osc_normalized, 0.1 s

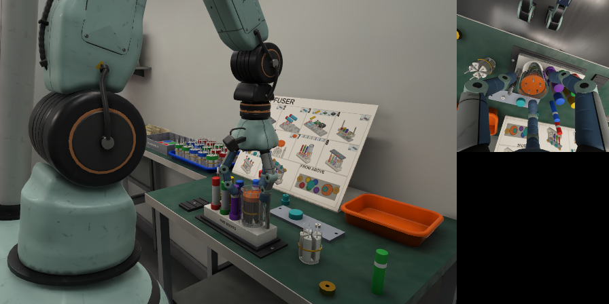R 283 4 117, 1 1 -100, 24 97 1, 61, tips 0 -39 146, 33 19 147, -34 19 146. Base. Camera -169 -441 360, 63 73 -25, 76 -65 0

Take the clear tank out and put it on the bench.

[0.000, 0.000, 0.000, 0.000, 0.000, 0.000, 0.27, 0.000, 0.000, 0.000, 0.000, 0.000, 0.000, 0.000, 0.000, 0.000, 0.000, 0.000, 0.000]
